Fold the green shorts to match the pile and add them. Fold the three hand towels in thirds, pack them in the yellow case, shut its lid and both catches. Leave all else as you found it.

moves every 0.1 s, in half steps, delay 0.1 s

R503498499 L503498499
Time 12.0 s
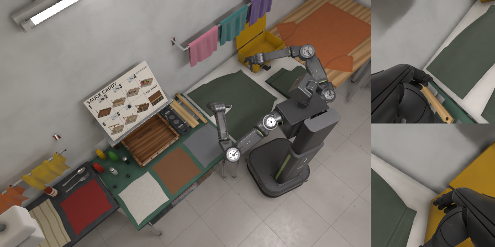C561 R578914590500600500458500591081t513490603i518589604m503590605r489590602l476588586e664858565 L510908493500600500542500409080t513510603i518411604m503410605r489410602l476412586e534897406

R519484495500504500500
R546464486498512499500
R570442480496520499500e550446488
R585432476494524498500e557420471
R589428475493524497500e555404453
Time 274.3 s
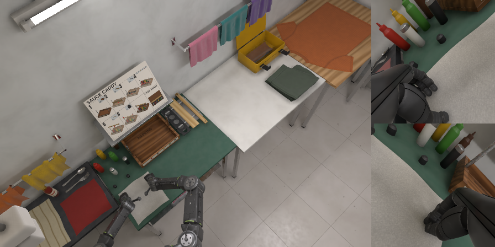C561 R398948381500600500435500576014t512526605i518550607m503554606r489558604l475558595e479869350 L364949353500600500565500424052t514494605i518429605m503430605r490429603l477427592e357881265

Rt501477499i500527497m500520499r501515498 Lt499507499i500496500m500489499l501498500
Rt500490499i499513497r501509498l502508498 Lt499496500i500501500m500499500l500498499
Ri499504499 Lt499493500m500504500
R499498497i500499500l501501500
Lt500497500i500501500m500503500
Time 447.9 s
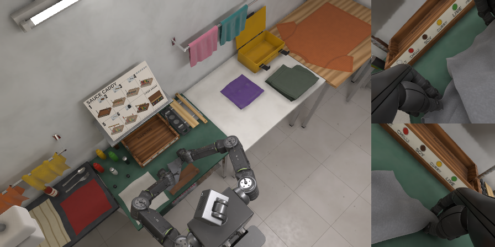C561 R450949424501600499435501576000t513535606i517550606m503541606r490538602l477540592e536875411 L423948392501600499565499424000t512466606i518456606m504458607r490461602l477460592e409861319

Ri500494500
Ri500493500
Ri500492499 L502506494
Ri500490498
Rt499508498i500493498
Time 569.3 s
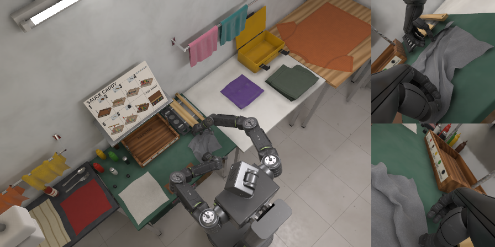C561 R479944467493600499401493490031t512515605i518558605m503558605r490559602l477559592e566872440 L498944418498600503558504418000t513462601i518454603m503451604r490453603l477451592e455872357

R513452501501502498500t501505500l500502500 L492458499t499508503i500496502m500499501r500498500l500499500e488466504
R533460503501512498500 L480464512504508501500i500495502m500497502e485466500
R558468506501524498500e561448520 L464470525507518503500t500501501i500499500m500499501
R577476507500534500500 L454474534509526506500t500503502i500500501m500500501
R584478505498536499500 L451476537510530506500t501497500i500502500m500501500
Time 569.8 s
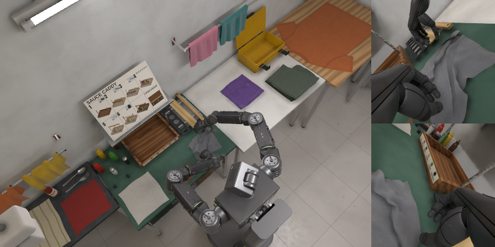C561 R487936468494600501400494501027t512520605i518559605m503559605r490560602l477561592e576862444 L493937422497600506551507414004t513467603i518451605m503450605r490451603l477450592e451865357

R587480504498538499500 L450476538511530504500t501492497i500505499m500502499
R587480502499536497500 L448476540511530504500t500499500i500501500m500501500
R575482500499532497500 L452478535511526504500t499504501m500502500
R548488498498522499500 L470486521507518503500i500499501m500501501
hold
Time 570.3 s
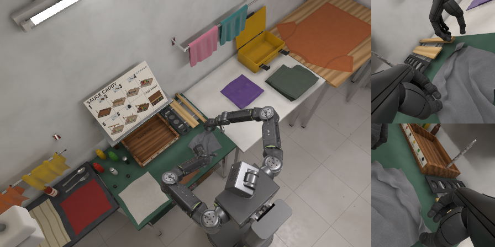C561 R504932470494600502403494525027t512520605i518559605m503559605r490560602l477561592e590851445 L484933430495599513533514407003t512468604i518452605m503452605r490451603l477450592e445861352

L496498500
Le501494503
hold
hold
hold
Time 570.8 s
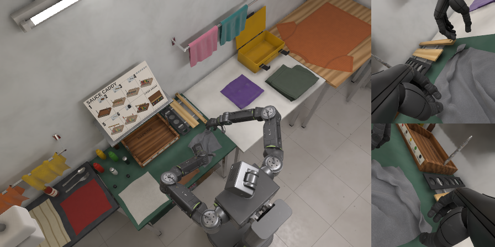C561 R504932470494600501404494527027t512520605i518559605m503559605r490560602l477561592e590851445 L483933430495599514532515406004t512469604i518452606m503452605r490451603l477450592e445860352

R511500478500510500500e512506498 L495502524504508500500l500499500
R521504463499518497500e533518494 L491506550510514502500
R530504452499526497500 L487510570512520503500
R533504451501528498500 L487510577514522503500
R533504451500530500500 L485508580514522501500
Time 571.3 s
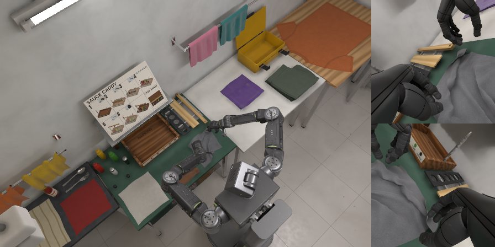C561 R508933464496600501408496538027t512520605i518559605m503559605r490560602l477561592e597855444 L481934440496598519523520405004t512469604i518452606m503452605r490451603l476449592e448862355

R533504451500530500500 L485508580516522502500
R531504450500530500500 L484510580516522502500e539522526
R531504450501528498500 L484510580516522502500e547524529
R531506450501528498500 L485510580516522502500e556530533
R530506452501526498500 L488510575514520501500e561540531
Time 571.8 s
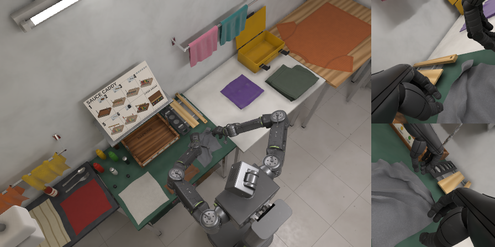C561 R515934454497600502418496557027t512520605i518559605m503559605r490560602l477561592e605860441 L478937458498596530507530405004t512469604i518452606m503452605r490451603l476449592e456866361

R516512459500520500500 L491512555512514503500e554542521
R499520470 L496516531e542538513
R487526478 L501520513e532534506
R484528481 L503522508e530530505
R483528483 L504522506e530528505
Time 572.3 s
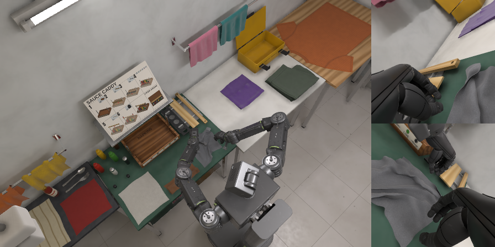C561 R516939448497600503423496564027t512520605i518559605m503559605r490560602l477561592e604863440 L477941466499594534501534406004t512469604i518452606m503452605r490451603l476449592e464873364

R483528483 L504522506e534526507
R483528484 L505522504e536524508
R483526484 L503522503e536522508
R487522489 L502516501e528518505
R493516491 L501512498e521516502
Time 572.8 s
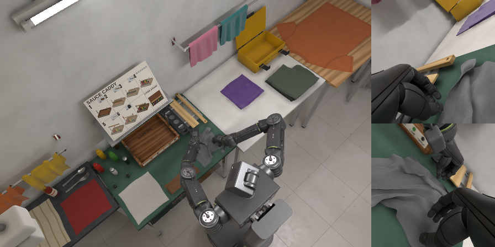C561 R513945445497600503423496564027t512520605i518559605m503559605r490560602l477561592e599868441 L478945468499594534501534406004t512469604i518452606m503452605r490451603l476449592e470877365

R498512495 L501508496e514512501
R501512496 L501506496e514510501
R501510498 L500506496e513510501
R501510498 L500506496
R499510497 L500508496
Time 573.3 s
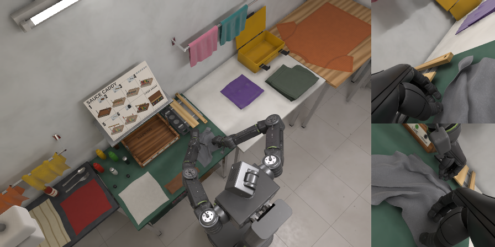C561 R512947445497600503423496564027t512520605i518559605m503559605r490560602l477561592e598869440 L478947468499594534501534406004t512469604i518452606m503452605r490451603l476449592e473880365

R499510497 L500506496
L500504494
Lt500501501
hold
Lt500503501
hold
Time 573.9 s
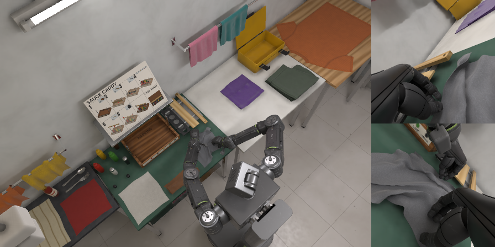C561 R512948445497600503423496563026t512520605i518559605m503559605r490560602l477561592e598870440 L478948468499594534501534406003t512467604i518452606m503452605r490451603l476449592e474880365

hold
R507502498t501499499 Lt501504501
R516502498 Lt501505501
R522502498
R525500497 Lt500505501
R525500497t499498501 Lt500506501
R525500497t499497501m500499500r500498500l500498500
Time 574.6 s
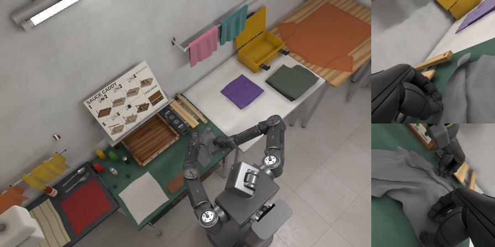C561 R515949445497600503423496564025t514521603i518559605m503559605r490560602l477561592e600869440 L478948468499594534501534406003t513468604i518452606m503452605r490451603l476449592e474880365

R525500497t499502500i500497499m500498499r500494500l500494500
R525500497t499507499i500495499m500496499r500494500
R525500497t499506499m500497499 Lt500506502
R525500497t499502500r500497500l501498500
R525500497m500499500l500497500 Lt500507502
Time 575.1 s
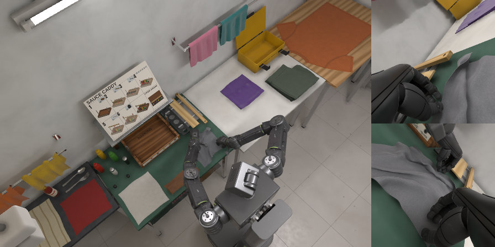C561 R521949445497600503423496564015t513528603i518554604m503555604r490553602l476555592e606868438 L478948468499594534501534406004t513468604i518452606m503452605r490451603l476449592e474880365

R523498496t500497501i500500501r500498500
R525498497r500498500
R523500496l500499500
R524500499m500499501r500498500l500499500 Lt500508502
R522500498t499497501
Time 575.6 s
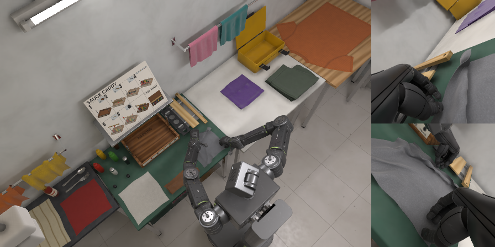C561 R525949444497600503423496564015t514527603i518554605m504555604r490551602l476552592e609867437 L478948468499594534501534406004t513468604i518452606m503452605r490451603l476449592e474880365

R525500497l500499500
R523500496r500499500l501499500
R517500496t499498501i500499500m500499500l501498500
R510500497 Lt500509502
Rr500499500l500499500
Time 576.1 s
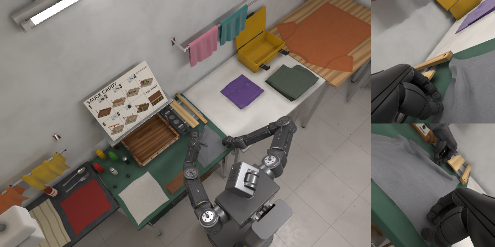C561 R530949444497600503423496564014t514527604i518554605m504553605r490549602l477550592e614866436 L478948468499594534501534406004t513469604i518452606m503452605r490451603l476449592e474880365

Ri500499500m500499500l500499500
Rr500499500
Rt498498501m500499500r500499500
Rl500499500 Lt500510502
Ri500499500m500499500r500499500 Le507516494
Rt498498500m500499500r500499500l500499500 Le506522491
Rt498499500i500499500m500499500r500498500l500499500 Lt500510501e509528488
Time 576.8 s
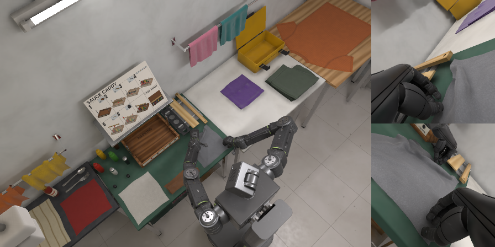C561 R530949444497600503423496564011t514528604i518552605m504552605r490547602l477548592e614866436 L478948468499594534501534406004t512469605i518452606m503452605r490451603l476449592e474882364

Ri500499500m500499500 Le511528489
Le513530488
L500502494e515530489
Le517530490
Rm500499500 L499502497
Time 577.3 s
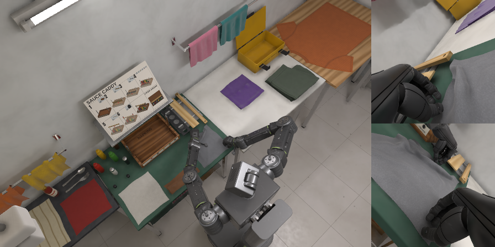C561 R530949444497600502423496564010t514528604i518551605m504551605r490545602l477547592e614866436 L478948468499594534501534406006t512470604i518452606m503452605r490451603l476449592e476887362

Rl500499500 L494502500
L490504503500500500500
Ri500499500 L486504503t501507502
L481504505
Re494496504 L481504505t498504502e544478526
